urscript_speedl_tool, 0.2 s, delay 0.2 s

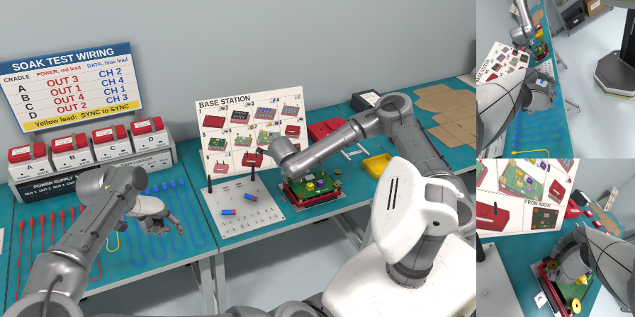R 175 945 1007, -2 100 0, 59 1 81, 26, tips 15 29 134, 25 72 135, 7 72 135, -11 44 71. L -225 767 598, -12 99 -8, -80 -14 -59, 0, tips 27 -85 102, 31 -119 131, 6 -44 70, -11 -41 63. Base. Camera 998, -1 65 76, 100 1 0

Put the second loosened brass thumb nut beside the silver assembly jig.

speedl(in_tool([-0.003, -0.003, -0.003, 0.01, 0.01, 0.42]), a=5) # right
rq_move(191) # right
set_thumb([0.000, 0.000, 0.000]) # right
set_index([0.000, 0.000, 0.000]) # right
set_middle([0.000, 0.000, 0.000]) # right
set_ring([0.000, 0.000, 0.000]) # right
speedl(in_tool([0.000, 0.000, 0.000, 0.00, 0.00, 0.00]), a=5) # left
rq_move(255) # left
set_thumb([0.000, 0.000, 0.000]) # left
set_index([0.000, 0.000, 0.000]) # left
set_middle([0.000, 0.000, 0.000]) # left
set_ring([0.000, 0.000, 0.000]) # left
set_base([0.000, 0.000, 0.00])
